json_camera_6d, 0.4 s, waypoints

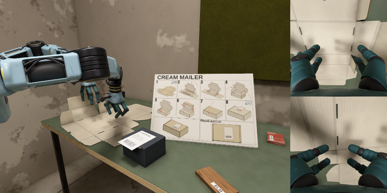R -148 101 866, -3 94 33, -69 -26 67, 39, tips 19 -28 112, 19 28 113, -19 28 112, -19 -28 112. L -304 19 936, 4 97 25, -69 -15 71, 90, tips 19 53 131, 19 -53 131, -19 -53 131, -19 53 131. Base. Camera 374, -4 -97 -26
{"right": {"position": [-0.148, 0.101, 0.866], "rotation": [-0.721, 0.213, -0.660, -0.693, -0.259, 0.673], "gripper": 0.039, "thumb": [0.019, -0.028, 0.112], "index": [0.019, 0.028, 0.113], "middle": [-0.019, 0.028, 0.112], "ring": [-0.019, -0.028, 0.112]}, "left": {"position": [-0.304, 0.019, 0.936], "rotation": [-0.721, 0.206, -0.662, -0.692, -0.153, 0.706], "gripper": 0.090, "thumb": [0.019, 0.053, 0.131], "index": [0.019, -0.053, 0.131], "middle": [-0.019, -0.053, 0.131], "ring": [-0.019, 0.053, 0.131]}, "base": [0.000, 0.000, 0.000]}

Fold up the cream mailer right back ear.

{"right": {"position": [-0.064, 0.101, 0.859], "rotation": [-0.721, 0.207, -0.661, -0.663, -0.480, 0.574], "gripper": 0.040, "thumb": [0.019, -0.029, 0.113], "index": [0.019, 0.028, 0.113], "middle": [-0.019, 0.028, 0.112], "ring": [-0.019, -0.028, 0.113]}, "left": {"position": [-0.295, 0.119, 0.956], "rotation": [-0.721, 0.209, -0.661, -0.692, -0.158, 0.705], "gripper": 0.090, "thumb": [0.019, 0.053, 0.131], "index": [0.019, -0.053, 0.131], "middle": [-0.019, -0.053, 0.131], "ring": [-0.019, 0.053, 0.131]}, "base": [0.000, 0.000, 0.000]}
